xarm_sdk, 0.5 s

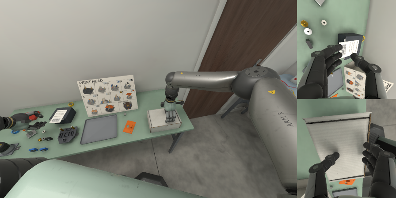R 554 -38 112, -7 -3 -100, -93 -36 8, 61, tips 0 -28 146, 23 51 148, 0 51 148, -23 50 148. L 322 774 154, 56 17 -81, 78 21 58, 22, tips 0 20 145, 23 -19 147, 0 -19 147, -23 -19 147. Base. Camera 132 19 720, 66 13 -74, 20 -98 0
right.set_servo_cartesian([554.2, -37.8, 111.8, 175.4, -0.2, -69.1])
right.set_gripper_position(410)
right.move_thumb(0.0, -28.0, 145.6)
right.move_index(23.0, 51.1, 147.6)
right.move_middle(0.0, 50.6, 147.7)
right.move_ring(-23.0, 50.4, 148.0)
left.set_servo_cartesian([322.1, 773.8, 153.5, 144.2, -0.7, 105.5])
left.set_gripper_position(145)
left.move_thumb(0.0, 20.3, 144.8)
left.move_index(23.0, -18.9, 146.8)
left.move_middle(0.0, -19.0, 146.7)
left.move_ring(-23.0, -19.1, 146.8)
base.move(0.0, 0.0, 0.0)

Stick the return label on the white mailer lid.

right.set_servo_cartesian([562.3, -73.0, 175.9, 179.3, -2.3, -96.8])
right.set_gripper_position(511)
right.move_thumb(0.0, -48.2, 145.2)
right.move_index(23.0, 45.7, 146.1)
right.move_middle(0.0, 45.6, 146.3)
right.move_ring(-23.0, 45.6, 146.7)
left.set_servo_cartesian([340.2, 753.7, 97.8, 140.1, -0.6, 105.6])
left.set_gripper_position(146)
left.move_thumb(0.0, 20.1, 144.7)
left.move_index(23.0, -18.9, 146.6)
left.move_middle(0.0, -19.1, 146.9)
left.move_ring(-23.0, -18.5, 146.7)
base.move(0.1, 0.0, 0.0)
